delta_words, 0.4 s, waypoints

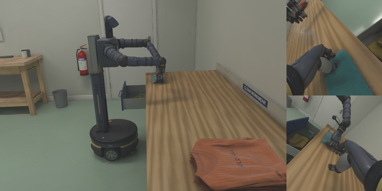R 119 555 2030, 0 96 27, 1 -27 96, 46, tips 15 16 124, 21 77 125, 4 77 125, -13 78 121, -28 80 109. L 115 675 2253, 0 99 11, 1 -11 99, 7, tips 15 -41 121, 20 -62 124, 4 -63 124, -12 -60 122, -28 -62 109. Base. Camera 1490, -2 34 94, 100 4 0

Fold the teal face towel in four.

R right 0 close 1t500500500i500500500m500500500r500500500l500500500 L down 3 away 6 tipaway 0 close 7t501493498i500507498m500504499r500502500l500502500 B500500500
